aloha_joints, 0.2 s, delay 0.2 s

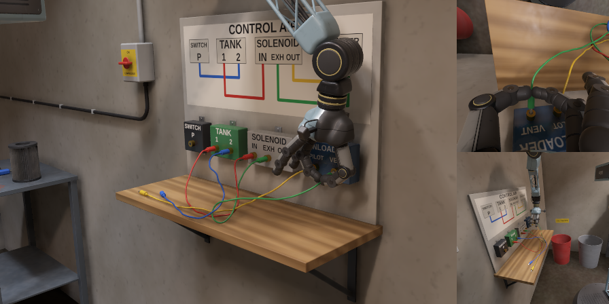R joints 29 78 -33 83 -111 -49 11, 545 -519 113, 11 17 -98, 30 93 20, 0, tips 0 -14 158, 30 102 173, 0 7 161, -30 102 172. Torso joints 862. Camera -527 -886 433, 85 48 -21, 48 -88 -3
[0.508, 1.356, -0.584, 1.451, -1.943, -0.849, 0.189, 0.00, 0.000, -0.014, 0.158, 0.030, 0.102, 0.173, 0.000, 0.007, 0.161, -0.030, 0.102, 0.172, 0.862]

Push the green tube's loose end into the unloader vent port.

[0.509, 1.357, -0.582, 1.444, -1.949, -0.849, 0.197, 0.00, 0.000, -0.010, 0.156, 0.030, 0.101, 0.173, 0.000, 0.002, 0.157, -0.030, 0.102, 0.172, 0.862]
